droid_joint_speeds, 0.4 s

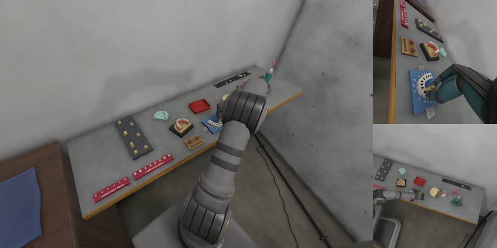R joints 66 37 -3 80 39 78 -117, 322 -366 54, 1 1 -100, 81 59 2, 4, tips 13 27 104, 13 49 106, 6 38 52. Torso joints 457. Base. Head -39 48. Camera 1 108 608, 52 -43 -74, -63 -78 0

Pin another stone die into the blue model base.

[0.00, 0.03, 0.01, -0.01, 0.00, -0.01, -0.03, 1.00, 0.000, 0.000, 0.000, 0.000, 0.000, 0.000, 0.000, 0.000, 0.000, 0.000, 0.000, 0.000, 0.000, 0.00, 0.00]
